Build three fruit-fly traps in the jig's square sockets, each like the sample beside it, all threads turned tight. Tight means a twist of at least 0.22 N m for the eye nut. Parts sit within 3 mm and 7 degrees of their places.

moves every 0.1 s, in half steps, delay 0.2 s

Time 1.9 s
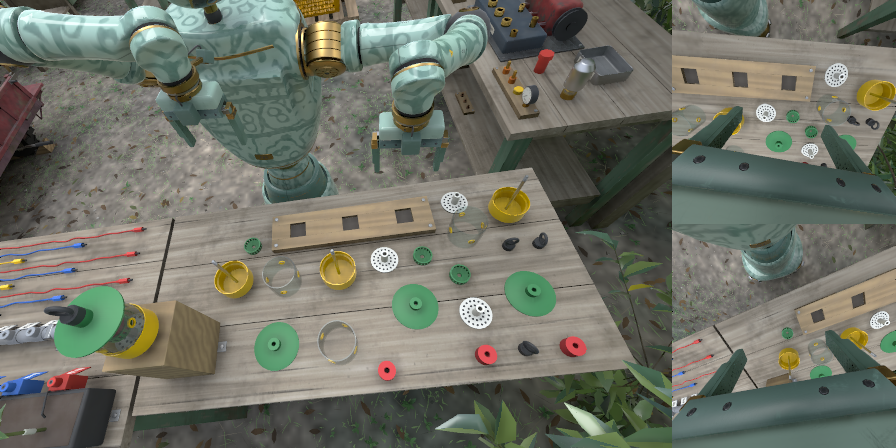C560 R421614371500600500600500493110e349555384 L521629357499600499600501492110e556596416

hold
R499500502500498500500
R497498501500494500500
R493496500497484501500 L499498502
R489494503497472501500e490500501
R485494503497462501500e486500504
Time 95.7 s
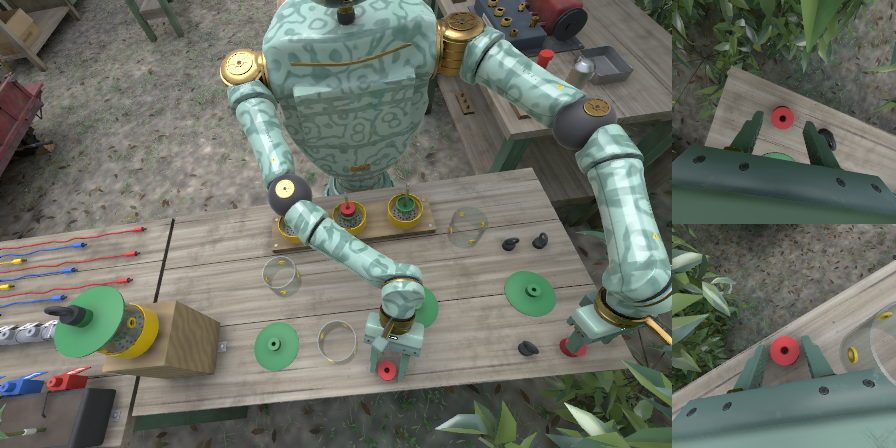C560 R506686263484577438403500525036e460628342 L603674274506597475403499474056e600612360

R498486502500502500500
R498466502500504500497
R493444507500510500500
R488428521500518500500e481466484
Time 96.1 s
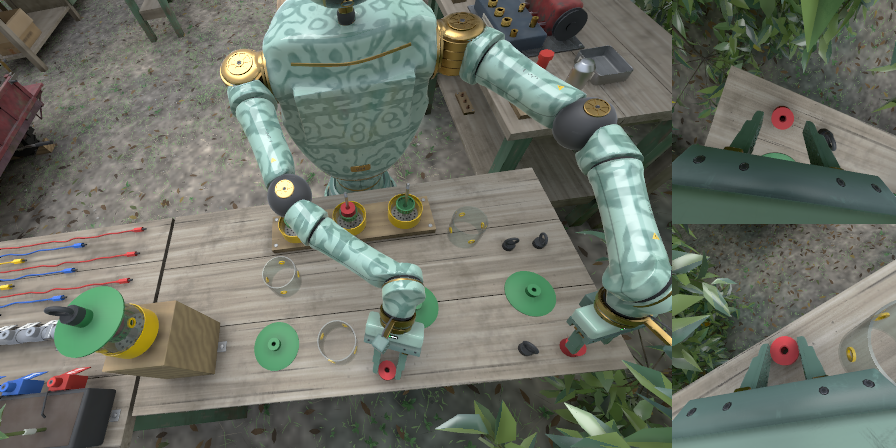C560 R505683263483577438403500526037e459627342 L603674274506597475403499474056e600612360

R476424540500526500500
R467428559500528500500
R458440573500530500500
R453454582500530502500e453488488
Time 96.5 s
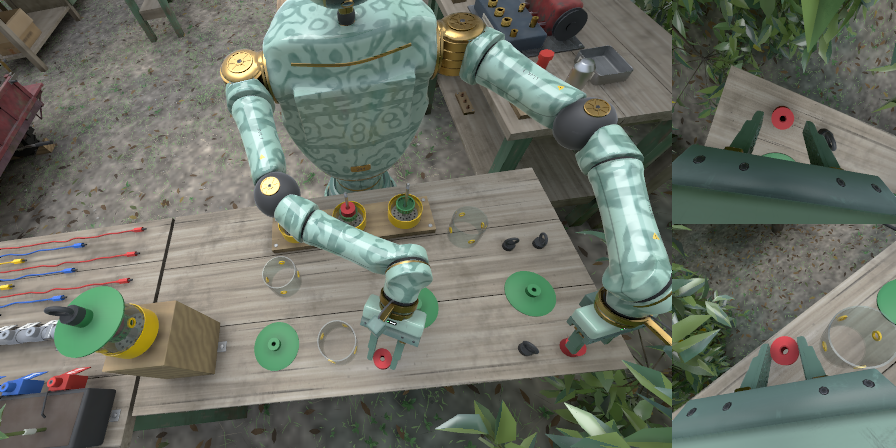C560 R502669269476577441408501539037e455622339 L603674274506597475403499474056e600612360

R452462588502530502500e453480490
R452468590502530502500e459468490
R452470592502530500500e465430489
R450470594502532500500e475398492
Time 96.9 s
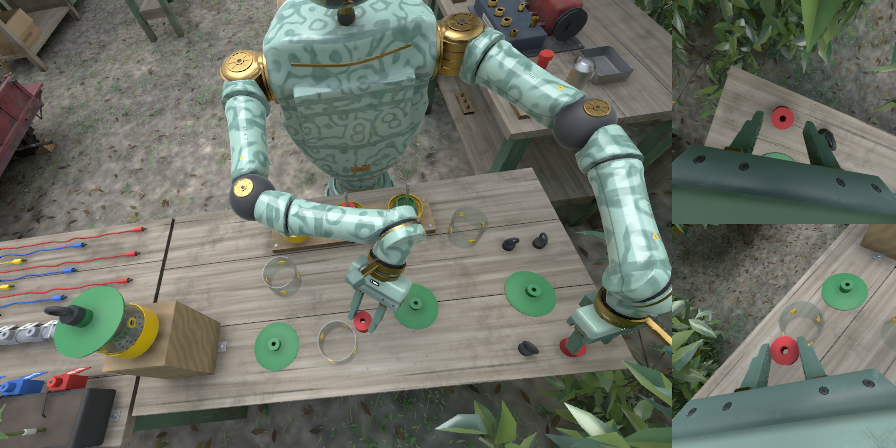C560 R491659289463577448419501559037e442617336 L603674274506597475403499474056e600612360

R448470594502532502500
R450470596502532502500
R450472596502532502500
R450470596504534500500
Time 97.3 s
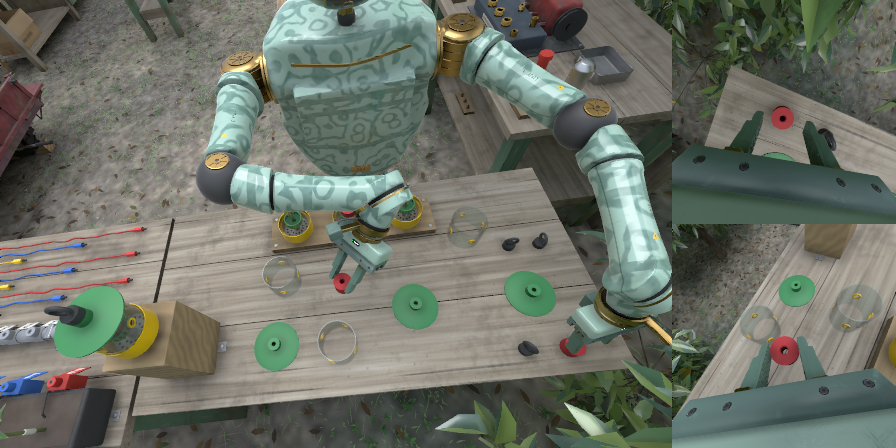C560 R482654306454577455431501573037e437601335 L603674274506597475403499474056e600612360

R450470596504532500500e488420519
R452470594502532500500e488430523
R452472596502532502500e492434525
R452472596502532502500
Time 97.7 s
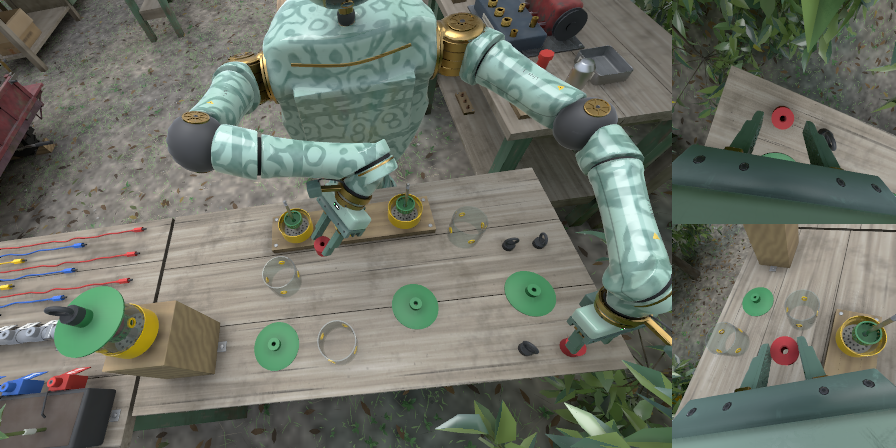C560 R472648325445577467449500586037e434582338 L603674274506597475403499474056e600612360

R456474587502528500500
R466476569502524500500
R476484550502518500500
R485492531502512502500
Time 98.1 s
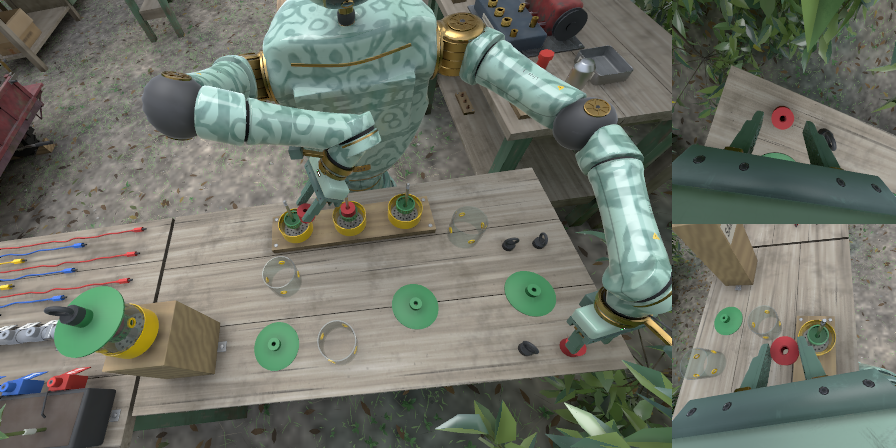C560 R463642344440577479467500594037e431569344 L603674274506597475403499474056e600612360

R492496519
R497500508
hold
hold
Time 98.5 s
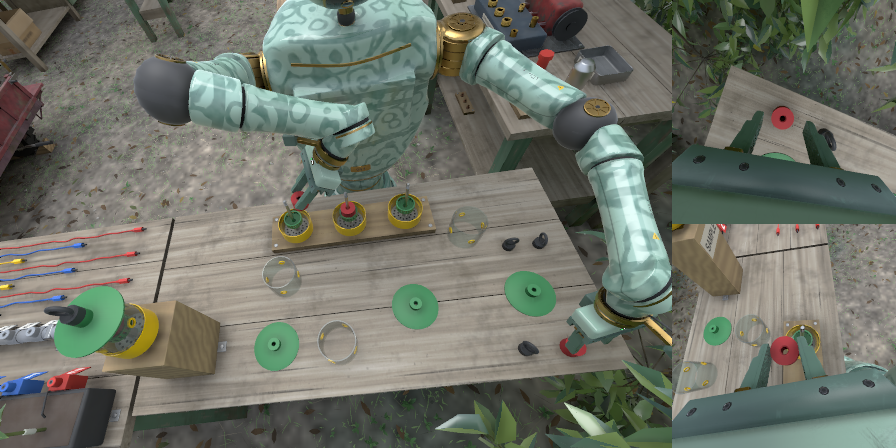C560 R460641349438576483474499596037e431564347 L603674274506597475403499474056e600612360

R500500502
R500500502
hold
R487502507
R467504515e468508497
R452504524e456506500
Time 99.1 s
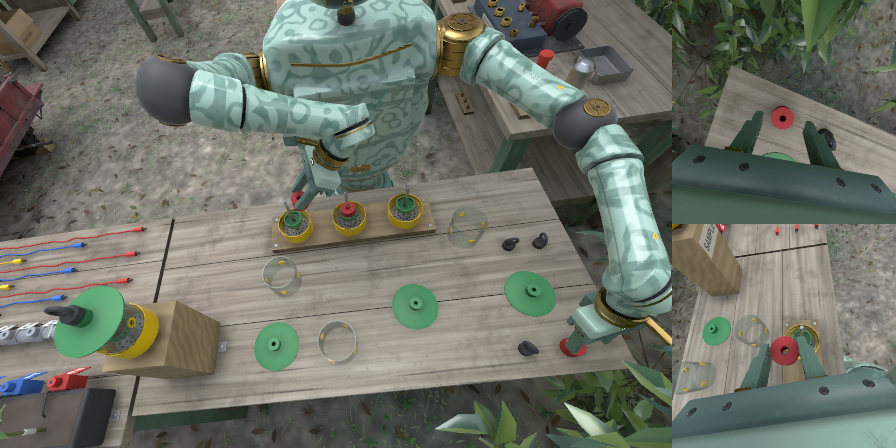C560 R460641349437576484474499596037e430565347 L603674274506597475403499474056e600612360

R446506525500500498500e453502506
R458506520e465500507
R479506512e484506501
R496508504e498506496
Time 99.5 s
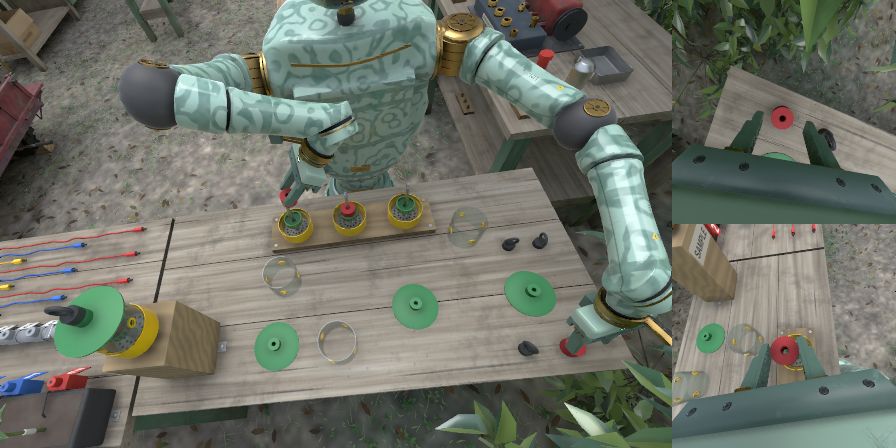C560 R450642354438577484474499596037e421565347 L603674274506597475403499474056e600612360

R500510500e506506497
R500512502e504508494
R500512502e505514492
R500520500
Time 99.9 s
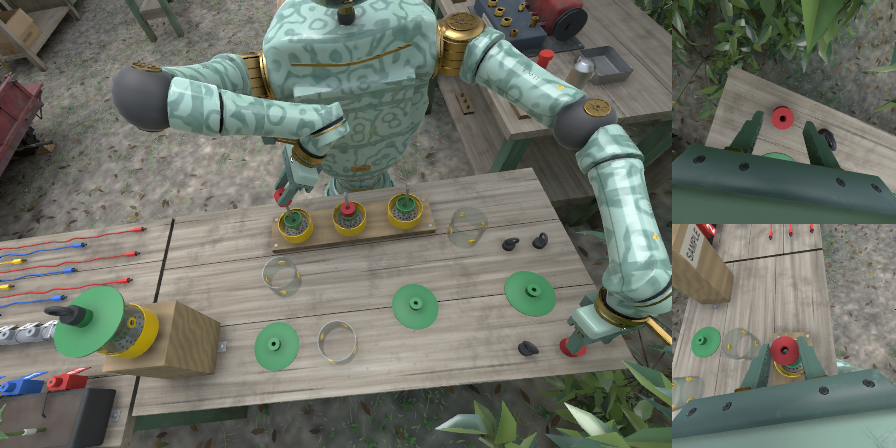C560 R448645355438577484474499596037e421567346 L603674274506597475403499474056e600612360

R500532500
R500542502
R500550502
R500556502
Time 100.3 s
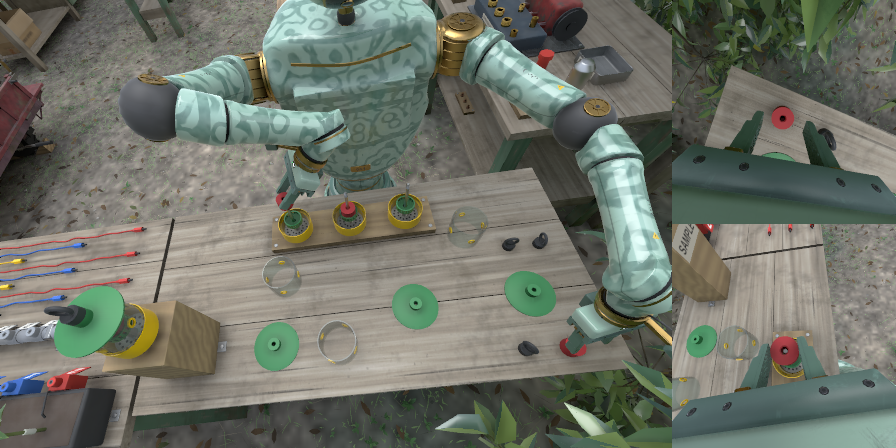C560 R448649354438577484474499597037e422571344 L603674274506597474403499474056e600612360

R500558500
R500552500e512552483
R500540502e505544486
R500528502
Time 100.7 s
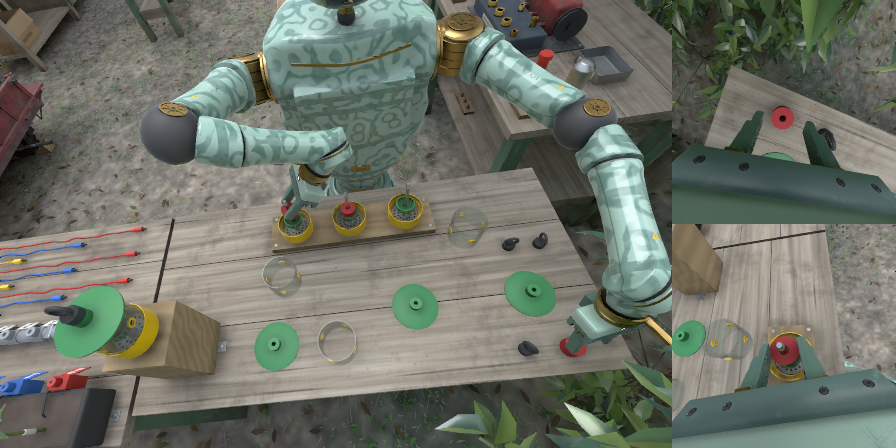C560 R448661355438577484474499597037e425580340 L603674274506597474403499474056e600612360

R500516500
R500506500
hold
hold
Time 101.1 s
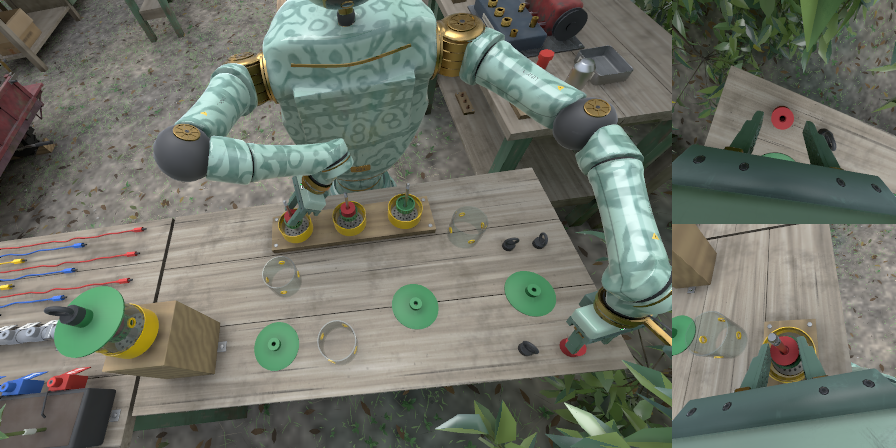C560 R448667354438577484474499596037e426587338 L603674274506597475403499474056e600612360

hold
R500500500500500500520
hold
hold
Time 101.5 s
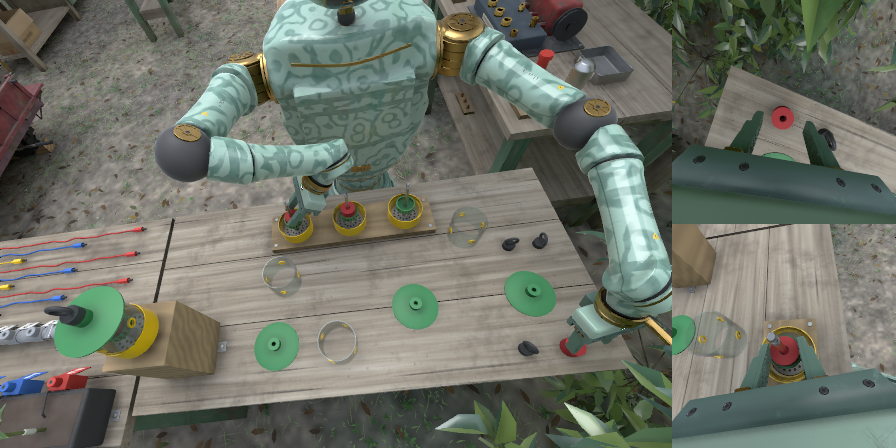C560 R448667355438577484474499596037e426587338 L603674274506597475403499474056e600612360

hold
R500496502 L500500502
R500478502 L500514502
R500456502 L500530500
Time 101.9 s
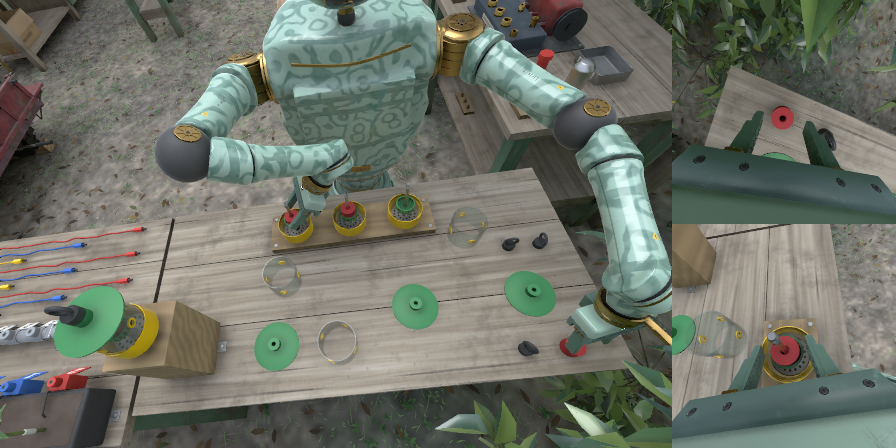C560 R448668354438577484474499596057e426587337 L603674274506597475403499474056e600612360

R500432500 L498538500
R498420496e476432528 L500536502
R492426473503500494500e445456529 L500528502
R487446445503502488500 L500518500
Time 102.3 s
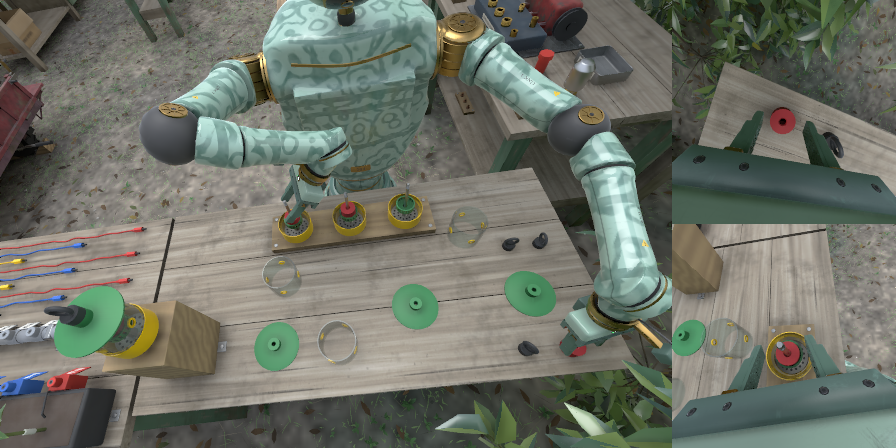C560 R448657354438577484474499596057e425579340 L603681274506597475403499474056e599615359

R481476420503502486500 L498510500
R478504408503500486500 L498504500500500500478
R479532414503500488500
R482554424503500488500
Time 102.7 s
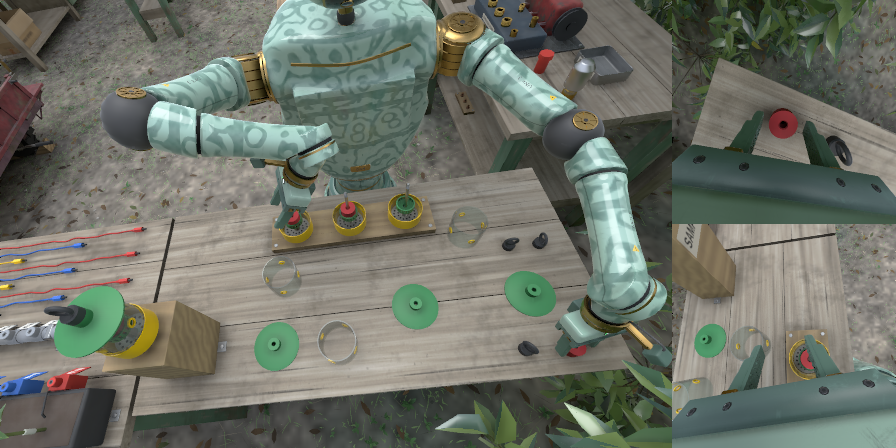C560 R446648342445582486474499597057e411574345 L603684274506597475403499474056e598617359

R488564449501498488500e467584491
R492562471501498490500 L500496502
R497548490501500494500 L500478502500498500500e506482504
R500532498500500496500 L496456506500492500500
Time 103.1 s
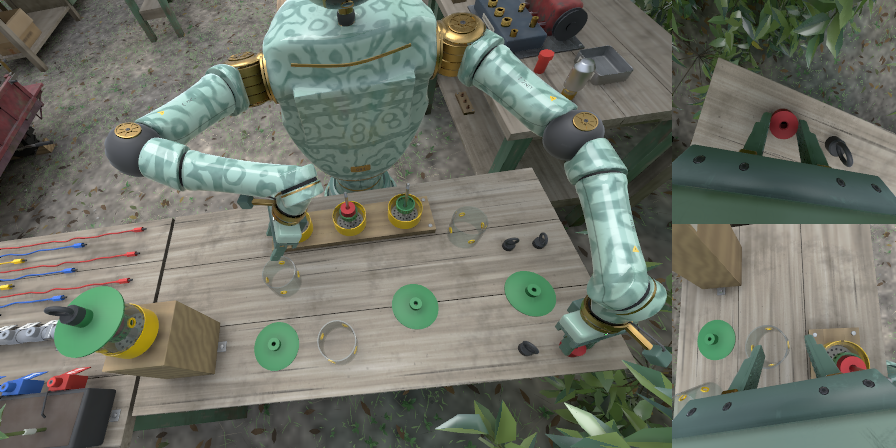C560 R443659328453587488474499597057e400589344 L603685274506597475403499474037e598618359

L480444520500482500500
R500504502 L461444537500474500500
L443452553500470500500
L430460564500466502500
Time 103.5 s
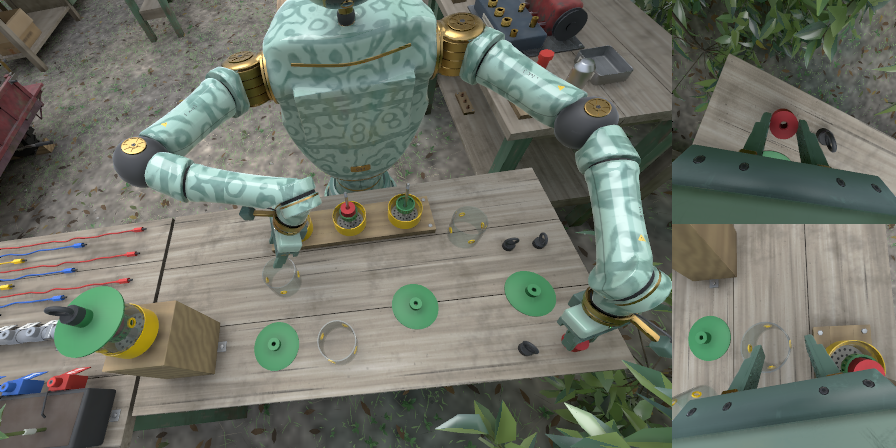C560 R443665327455588489474499597057e398596344 L598674278509597475407499463037e603610362

L426466570500464502500e521456518
L424468570502464500500
L422468570502464500500
L422466570502466500500
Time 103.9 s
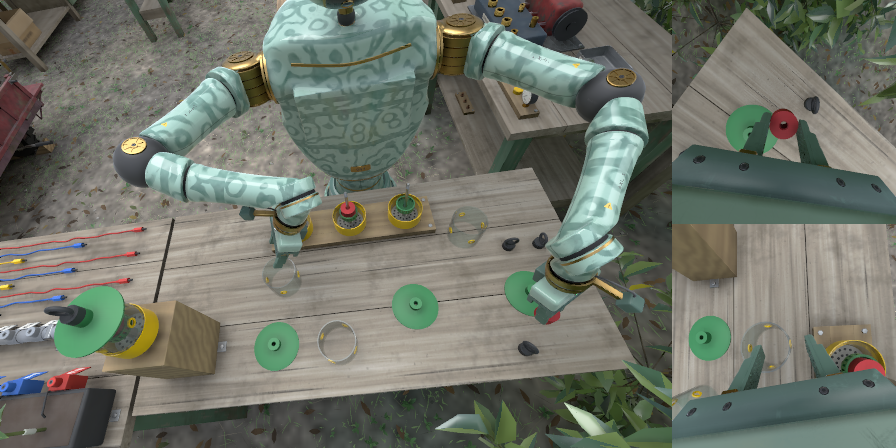C560 R443665327455588489474499597057e398596344 L586668290514596477417499444037e608603366

L424466570502466500500
L424468572502464500500
L422468572502464502500
L424466570502464502500e465442485
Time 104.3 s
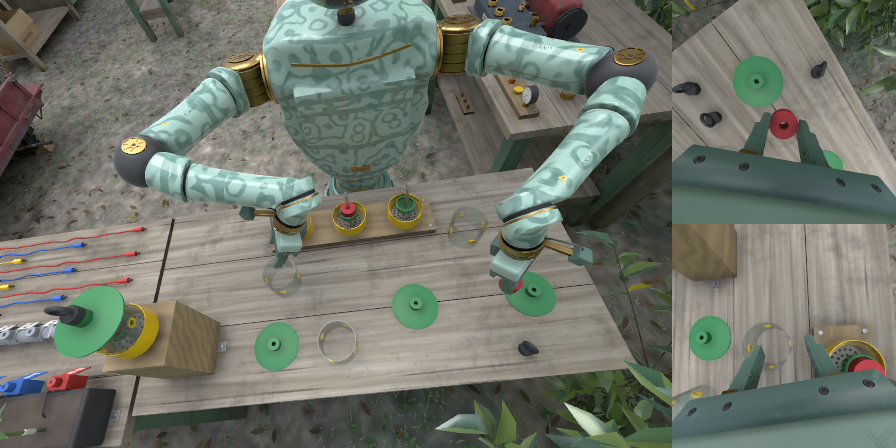C560 R443665327455588489474499597057e398596344 L567660307520596483437499422037e606592366

L424466570502464500500
L422466570502464500500
L420466571502464500500
L422466572502464500500
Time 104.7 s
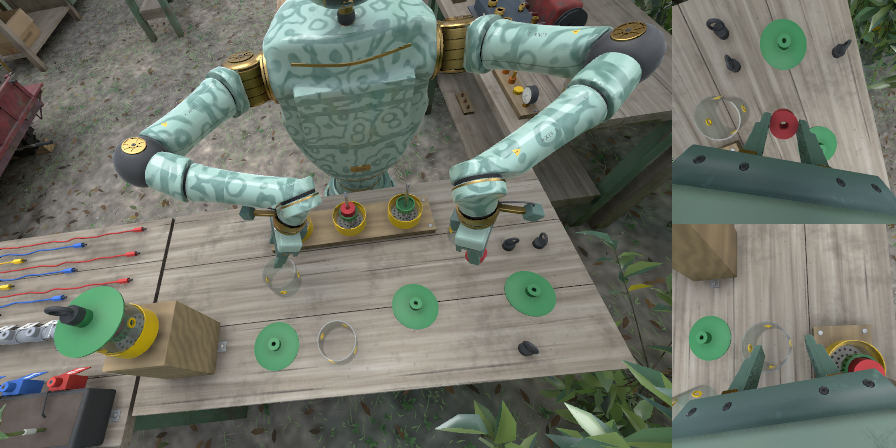C560 R443665327455588489474499597057e398596344 L554654320523597488456499410037e600583364

L422468572502464500500
L420466571502464500500
L420466569502466502500
L422468570502466502500
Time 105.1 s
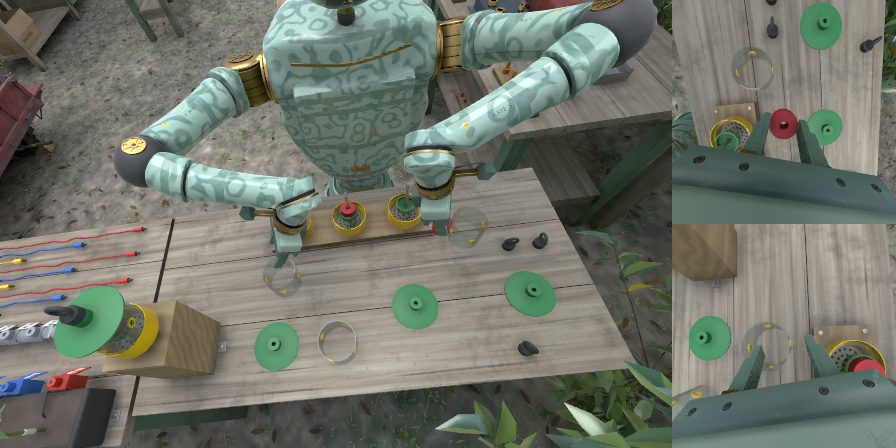C560 R443665327455588489474499597057e398596344 L538648334526596494481499402037e588571362

L435474559502472500500
L450480544502478500500
L468486527500486502500
L483492517500492502500
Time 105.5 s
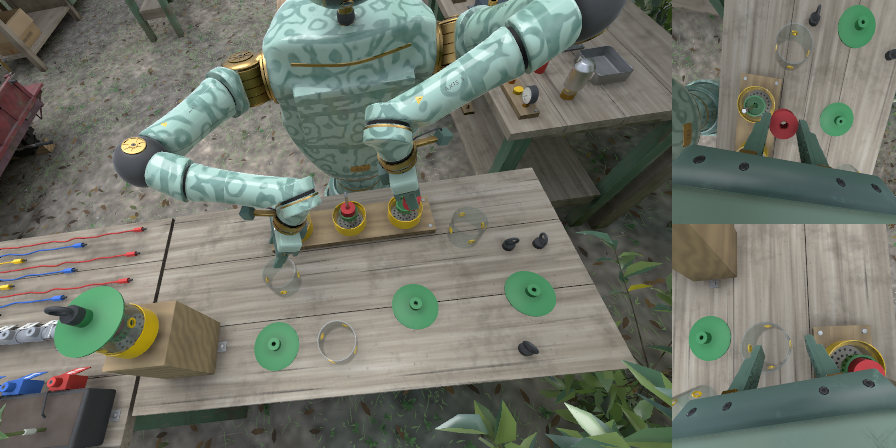C560 R443665327455588489474499597057e398596344 L523642347527596501503500400037e574560363

L491498509
L496502504
R500500500
hold
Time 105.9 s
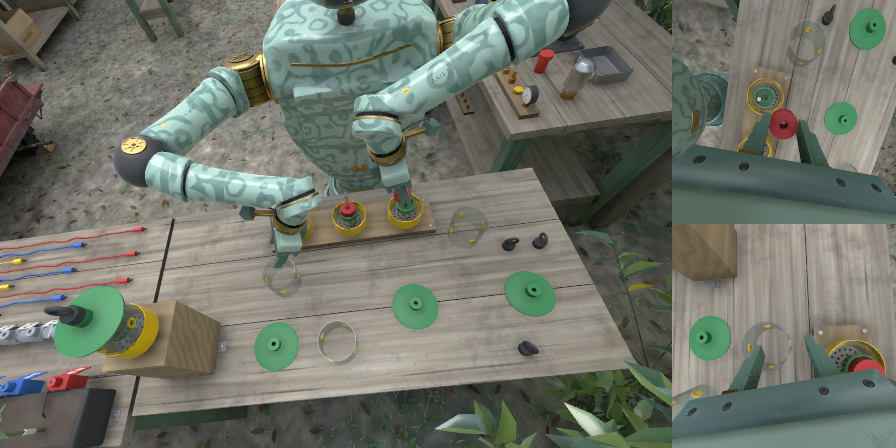C560 R443665327455588489474499597057e398596344 L520641350526597502508500400037e569557364

hold
hold
L510502523
L520506544
L525506554
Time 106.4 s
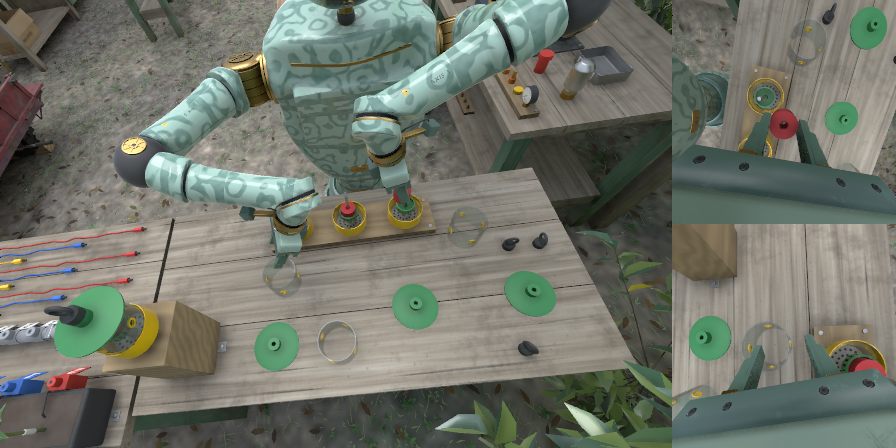C560 R443665327455588489474499597057e398596344 L520641351526597502508500400037e569558364

L522506550
L513506531
L505508512
L500508502
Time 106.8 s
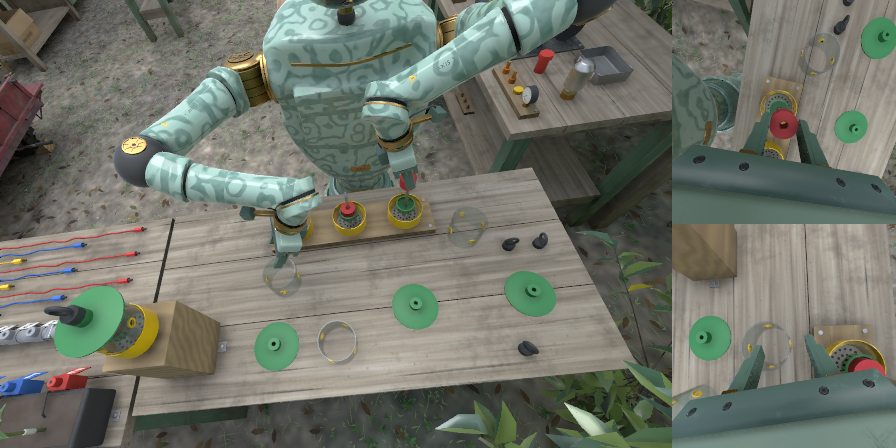C560 R443665327455588489474499597057e398596344 L525643361526597502508500400037e573556367

L500510500
L500512500
L500516502
L500526502
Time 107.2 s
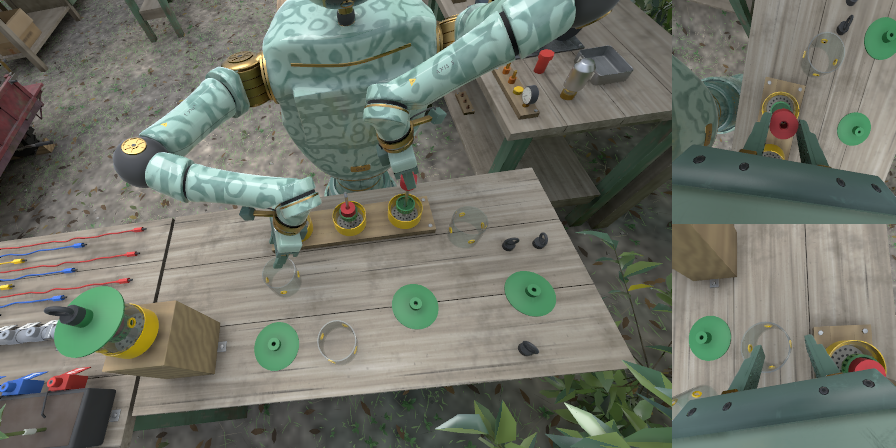C560 R443665327455588489474499597057e398596344 L525645361526597502508500400037e573556366

L500536502
L500548500
L500554500
L500556502
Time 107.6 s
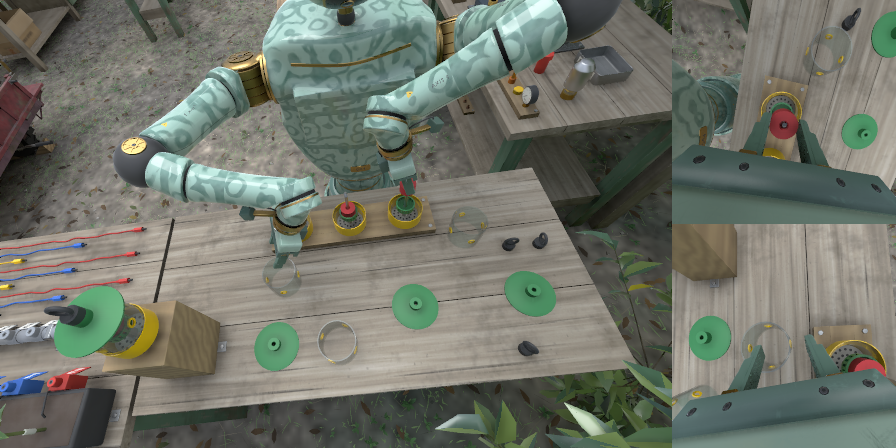C560 R443665327455588489474499597057e398596344 L525651361526597502508500400037e572560363

L500556502500500500500
L500548502
L500536500
L500520500
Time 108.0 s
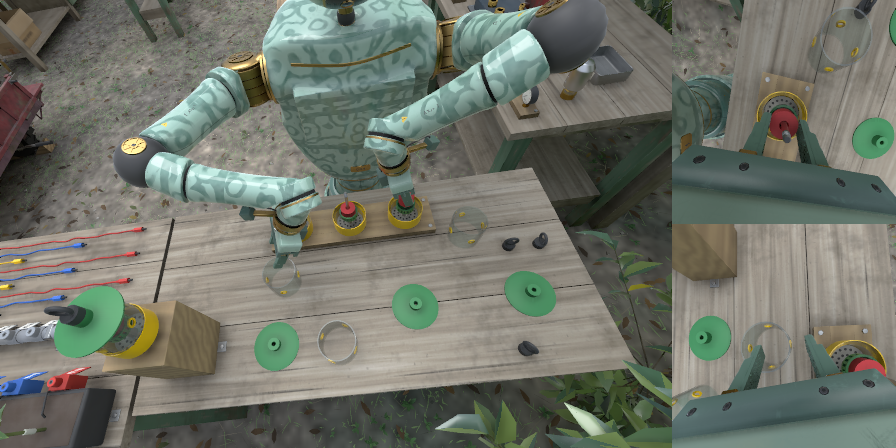C560 R443665327455588489474499597057e398596344 L525663361526596503509500400037e569567357

L500510502
hold
L500502502
hold
